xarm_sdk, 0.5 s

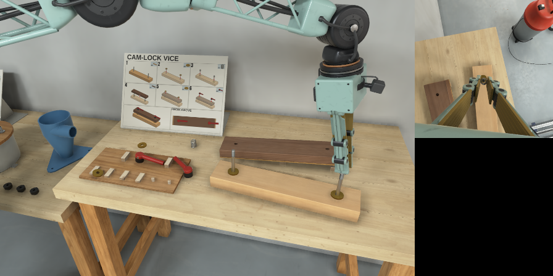R 1113 386 975, 19 -7 -98, -34 -94 0, 19. Camera 975 -331 1490, -25 80 -55, 96 27 -4
arm.set_servo_cartesian([1113.5, 386.1, 974.9, 179.8, -11.8, -20.0])
arm.set_gripper_position(93)

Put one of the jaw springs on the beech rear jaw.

arm.set_servo_cartesian([1113.5, 386.0, 967.3, 179.8, -11.8, -20.0])
arm.set_gripper_position(53)
